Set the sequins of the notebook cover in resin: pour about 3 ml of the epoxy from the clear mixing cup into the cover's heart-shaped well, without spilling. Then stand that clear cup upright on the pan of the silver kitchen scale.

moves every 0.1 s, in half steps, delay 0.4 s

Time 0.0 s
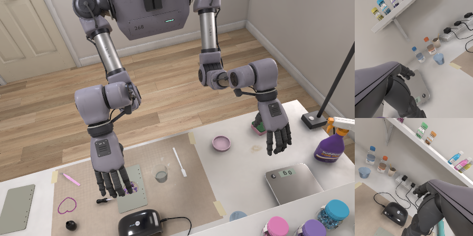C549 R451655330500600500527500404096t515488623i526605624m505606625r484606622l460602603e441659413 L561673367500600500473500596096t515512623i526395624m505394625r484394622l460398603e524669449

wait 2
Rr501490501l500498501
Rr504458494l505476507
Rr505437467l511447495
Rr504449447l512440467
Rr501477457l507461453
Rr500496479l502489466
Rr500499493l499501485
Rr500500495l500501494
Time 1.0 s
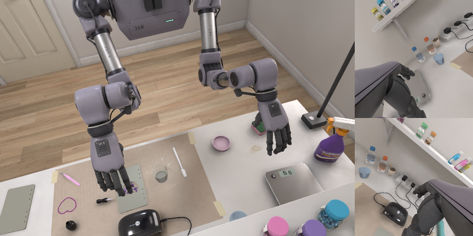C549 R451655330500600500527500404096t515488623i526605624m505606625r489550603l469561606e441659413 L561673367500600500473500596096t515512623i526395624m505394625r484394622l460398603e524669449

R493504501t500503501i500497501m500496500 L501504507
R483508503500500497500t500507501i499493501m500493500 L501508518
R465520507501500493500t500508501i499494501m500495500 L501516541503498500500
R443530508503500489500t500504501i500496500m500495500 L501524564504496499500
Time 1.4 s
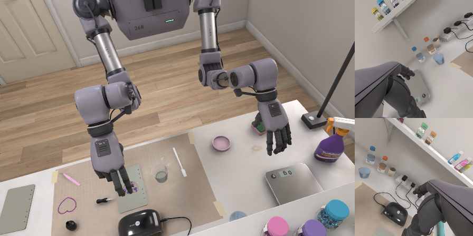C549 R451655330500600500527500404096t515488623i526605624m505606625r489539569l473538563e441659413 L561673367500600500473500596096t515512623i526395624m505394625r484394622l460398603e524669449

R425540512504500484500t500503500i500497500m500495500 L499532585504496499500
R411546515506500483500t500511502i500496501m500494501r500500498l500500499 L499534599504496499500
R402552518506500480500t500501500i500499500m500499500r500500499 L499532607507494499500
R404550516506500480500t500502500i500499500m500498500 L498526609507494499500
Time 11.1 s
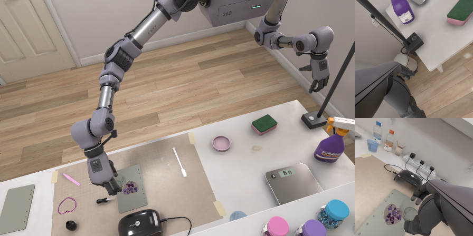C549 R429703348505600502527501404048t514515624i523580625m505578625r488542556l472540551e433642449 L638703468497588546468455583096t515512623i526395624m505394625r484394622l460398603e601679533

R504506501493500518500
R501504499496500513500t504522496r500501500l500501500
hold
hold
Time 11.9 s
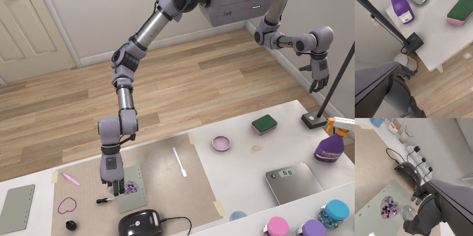C549 R430706348475597493527500404048t516515624i523580625m505578625r488543556l472540551e436649455 L638703468497589546468455583096t515512623i526395624m505394625r484394622l460398603e601679533

R504504501496500516500t501522496
R508508503493500524500
R511508503493500530500
R511508503493500530500
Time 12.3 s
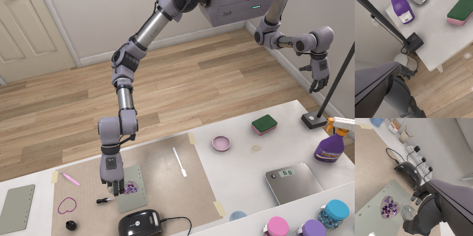C549 R430706348474596493527500404048t516515624i523580625m505578625r488543556l472541551e436650455 L638703468497589546468455583096t515512623i526395624m505394625r484394622l460398603e601679533

R510508501491500531500
R510510501493500530500
R510510501493500527500
R507510501494500523500
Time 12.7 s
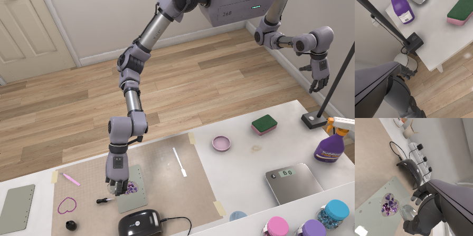C549 R431707348456589488527500404048t515515624i523580625m505578625r488543556l472541551e442657458 L638703468497588546468455583096t515512623i526395624m505394625r484394622l460398603e601679533

R506508503496500518500
R504504501496500513500
R504502501497500508500
hold
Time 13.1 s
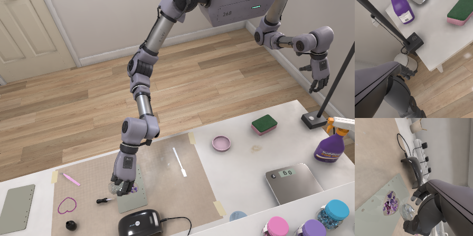C549 R432709348440578484527500404048t515515624i523580625m505578625r488543556l472541551e450664460 L639703468497588546468455583096t515512623i526395624m505394625r484394622l460398603e601679533

hold
hold
hold
hold
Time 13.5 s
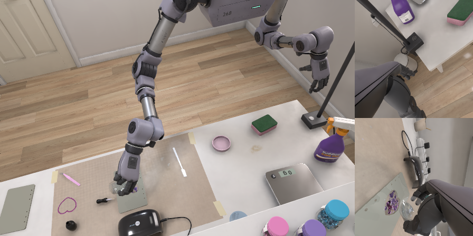C549 R433709349435574482527500404048t515515624i523580625m505578625r488543556l472541551e453666460 L638703468497588546468455583096t515512623i526395624m505394625r484394622l460398603e601679533

hold
Rt500522496
R499500499
R496496499501500490500
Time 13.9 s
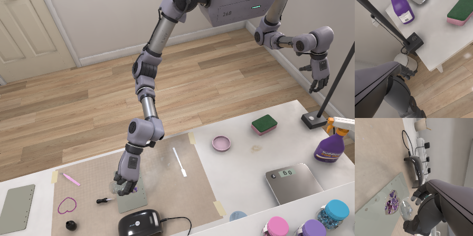C549 R433709349435574482527500404048t515515624i523580625m505578625r488543556l472541551e453666460 L638703468497588546468455583096t515512623i526395624m505394625r484394622l460398603e601679533

R493492499506500480500
R492488497507500473500
R494486497509500469500
R497486500510500465500t503522496
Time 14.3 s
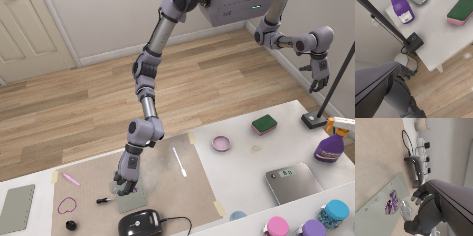C549 R433709348437575482527500404048t514515624i523579625m505578625r488543556l472541551e452666460 L639703469497588546468455583096t515512623i526395624m505394625r484394622l460398603e601679533

R499488501510500465500
R503488500509500463500
R507490501510500465500
R507490501509500469500
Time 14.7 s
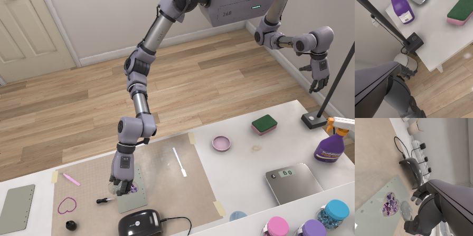C549 R432707348454588488527500404048t514515624i523579625m505578625r488543556l472541551e443658458 L638703468496589546468455583096t515512623i526395624m505394625r484394622l460398603e601679533

R507494501506500475500
hold
R503498500501500496500
hold
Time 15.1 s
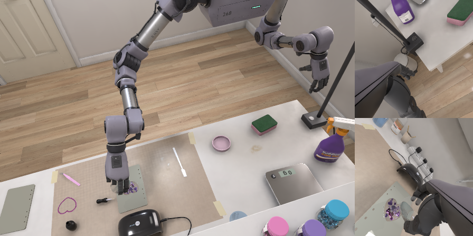C549 R434705349477597494527500404048t514515624i523579626m505578625r488543556l472541551e436649456 L638703468496589546468455583096t515512623i526395624m505394625r484394622l460398603e601679533

hold
hold
hold
hold
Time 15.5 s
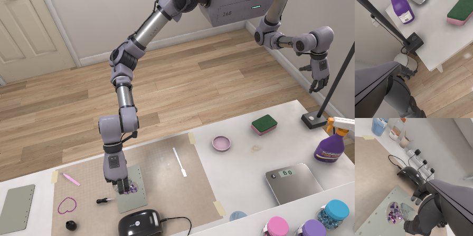C549 R435705349483598495527500404048t514515624i523579626m505578625r488543556l472541551e435648455 L638703468497588546468455583096t515512623i526395624m505394625r484394622l460398603e601679533

Rt504522496
hold
hold
hold
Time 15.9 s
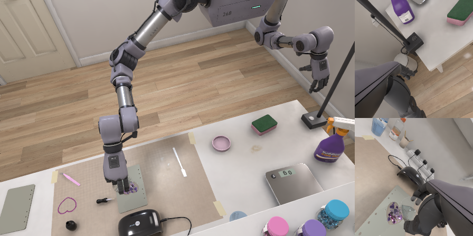C549 R435705349483598495527500404048t514515624i523579625m505578625r488543556l472541551e435648455 L638703468497588546468455583096t515512623i526395624m505394625r484394622l460398603e601679533

R500500500501500496500
R501500501503500492500
R506496500504500484500
R513494499506500477500
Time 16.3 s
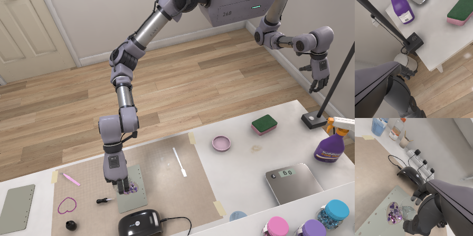C549 R435705349483598495527500404048t516515624i523579626m505578625r488543556l472541551e435648455 L638703468497589546468455583096t515512623i526395624m505394625r484394622l460398603e601679533

R530490496507500473500t501522496
R551490495507500470500
R575488491507500470500
R591488489509500472500
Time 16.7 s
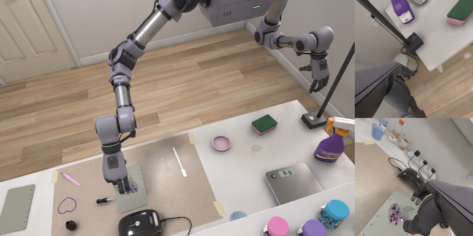C549 R437705349494600498527500404048t516515624i523579626m505578625r488543556l472541551e434645454 L638703468497588546468455583096t515512623i526395624m505394625r484394622l460398603e601679533

R599486486507500473500
R603486485507500473500
R605486487507500473500
R605484487507500473500
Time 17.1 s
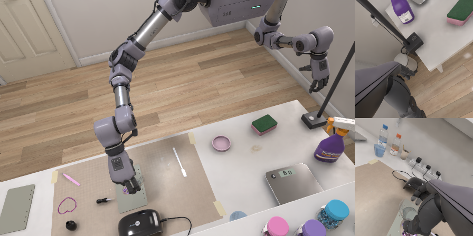C549 R452702348514599504527500404048t515515624i523579626m505578625r488543556l472541551e437648450 L638703469497588546468455583096t515512623i526395624m505394625r484394622l460398603e601679533

R602486486507500473500
R602486486507500473500
R605486487507500473500
R605488487506500477500
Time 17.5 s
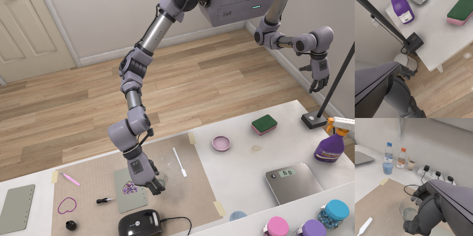C549 R475699345533594509527500404048t515515624i523579626m505578625r488543556l472541551e447656445 L638703468497588546468455583096t515512623i526395624m505394625r484394622l460398603e601679532

R608490487504498482500
R608492487503500486500
R606496488503500492500
R608498487
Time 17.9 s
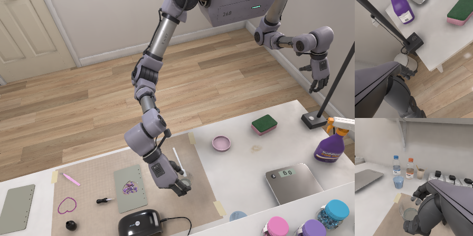C549 R497696343549586514527500404048t515515624i523579626m505578625r488543556l472541551e459663440 L638703468497588546468455583096t515512623i526395624m505394625r484394622l460398603e601679532

R608498487
R608498487
R606498488
R609498488
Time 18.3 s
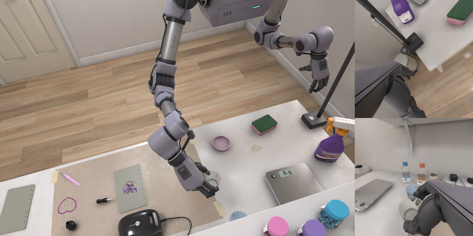C549 R520695340555582516527500404048t515515624i523579626m505578625r488543556l472541551e478669436 L638703469497588547468455583096t515512623i526395624m505394625r484394622l460398603e601679532

R610498487
R610498487
R609498488
R608498489
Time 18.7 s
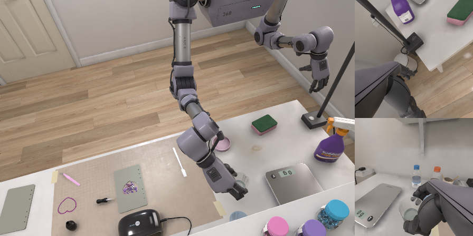C549 R543694338555582516527501404048t515515624i523579626m505578625r488543556l472541551e500670433 L638703468497588547468455583096t515512623i526395624m505394625r484394622l460398603e601679532

R606498488
R603502488
R589512491
R574522492
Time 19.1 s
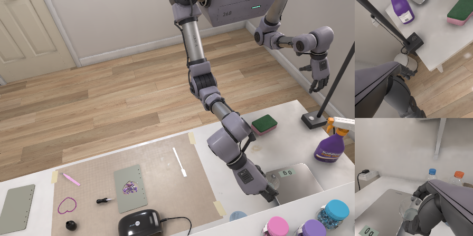C549 R566694335555582516527501404048t515515624i523579626m505578625r488543556l472541551e519666430 L638703468497588547468455583096t515512623i526395624m505394625r484394622l460398603e601679532

R552532493
R540540495
R524540496
R516536499
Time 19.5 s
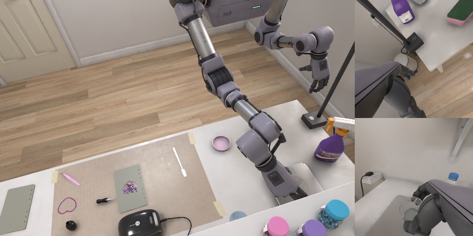C549 R585696333555582516527501404048t515515624i523579626m505578625r488543556l472541551e532659427 L639703468497588546468455583096t515512623i526395624m505394625r484394622l460398603e601679532

R507526499
R503518500
R500510500
R500506500
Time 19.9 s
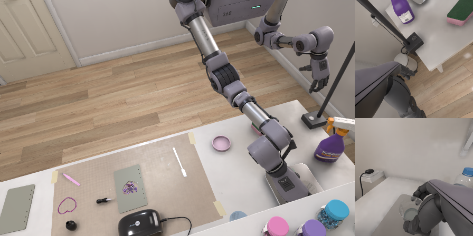C549 R591704332555582516527501404048t515515624i523579626m505578625r488543556l472541551e535656425 L638703468497589546468455583096t515512623i526395624m505394625r484394622l460398603e601679533

R500504500
hold
hold
R500500500
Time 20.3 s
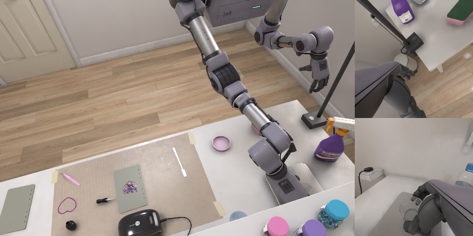C549 R592707332555582516527500404048t515515624i523579626m505578625r488543556l472541551e535656425 L638703468497588546468455583096t515512623i526395624m505394625r484394622l460398603e601679533

hold
hold
hold
Rt501520497i500490499m500491498
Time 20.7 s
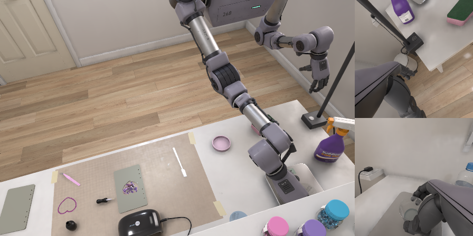C549 R592707332555582516527500404048t515515624i523579626m505578625r488543556l472541551e535655425 L638703468497588546468455583096t515512623i526395624m505394625r484394622l460398603e601679533

Rt500509499i500495499m500496499
Rt500499500i500501500m500500501
Rm500501500
Ri500501500
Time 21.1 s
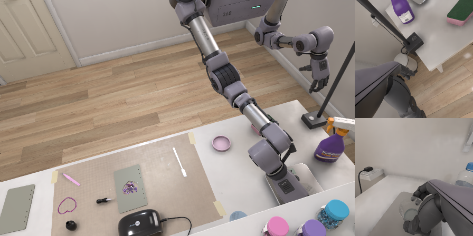C549 R592707332555582516527500404048t515515624i523579626m505578625r488543556l472541551e535655425 L638703468497588546468455583096t515512623i526395624m505394625r484394622l460398603e601679533

Rt501500500i500501500m500501499
Rt500499500i500502500m500502500
Rt500495500i501505500m500506500r500499501l500499501
Rt500491500i501508500m500509500r500499505l500499504
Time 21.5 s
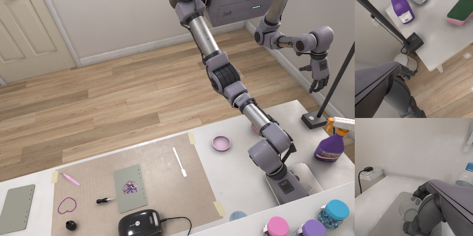C549 R592707332555582516527500404053t515512624i524581626m505579626r488543556l472541551e535655425 L638703468497588546468455583096t515512623i526395624m505394625r484394622l460398603e601679533

Rt500490500i501510500m500510500r500497507l500499504
Rt500490500i501509500m500510500r500498507l500499505
Rt500494500r500499505l500499504
Ri500502500r500500503l500499503
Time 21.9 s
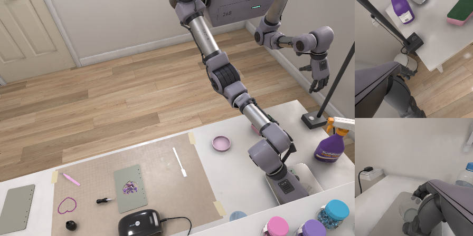C549 R592707332555582516527500404063t515508625i524586626m505585626r488542557l472540553e535655425 L638703468497588546468455583096t515512623i526395624m505394625r484394622l460398603e601679533

Rl500499502
hold
R497496500
R493492499
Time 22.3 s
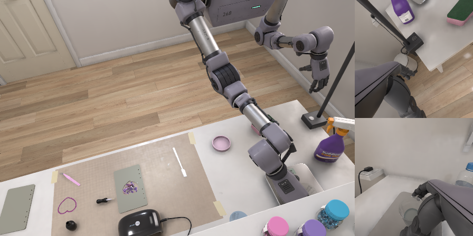C549 R592707332555582516527500404081t515499624i525595626m505595626r489540565l473538558e535655425 L638703468497588546468455583096t515512623i526395624m505394625r484394622l460398603e601679533

R484482496
R476470493
R462458490
R449450486
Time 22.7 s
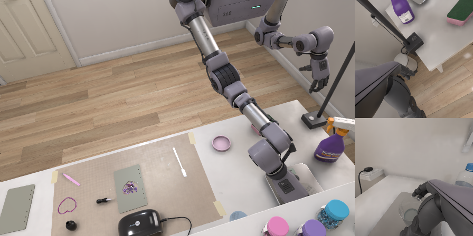C549 R591707332555582516527500404082t515498625i525595626m505595626r489540566l473538559e535656425 L638703468497588546468455583096t515512623i526395624m505394625r484394622l460398603e601679533

R438442483
R425434478
R427436480
R431440481
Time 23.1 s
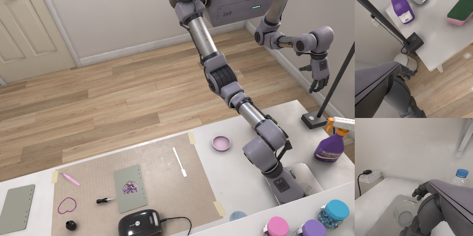C549 R584699330555582516527500404082t515498625i525595626m505595626r489540566l473538559e531658425 L638703468496589546468455583096t515512623i526395624m505394625r484394622l460398603e601679533

R449456486
R465470490
R482486496
hold
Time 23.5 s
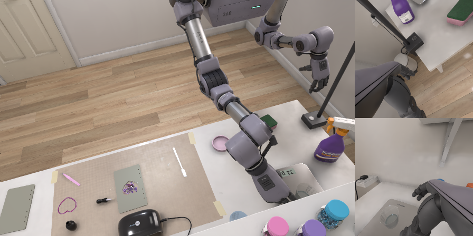C549 R569685326555582515527500404082t515498625i525595626m505595626r489540566l473538559e522658421 L638703468496589546468455583096t515512623i526395624m505394625r484394622l460398603e601679533

R500500500
hold
hold
hold
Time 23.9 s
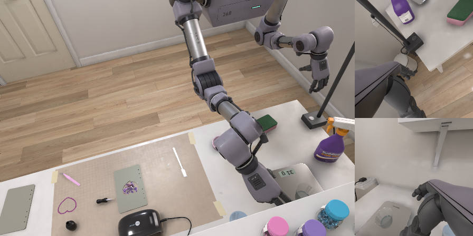C549 R564681325555582516527500404082t515498625i525595626m505595626r489540566l473538559e519658419 L638703468496589546468455583096t515512623i526395624m505394625r484394622l460398603e601679533

hold
hold
hold
hold
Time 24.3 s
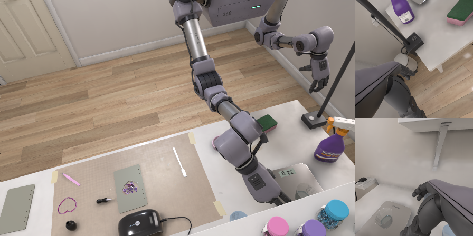C549 R564681325555582516527500404082t515498625i525595626m505595626r489540566l473538559e519657419 L638703468497588546468455583096t515512623i526395624m505394625r484394622l460398603e601679533

hold
hold
hold
hold
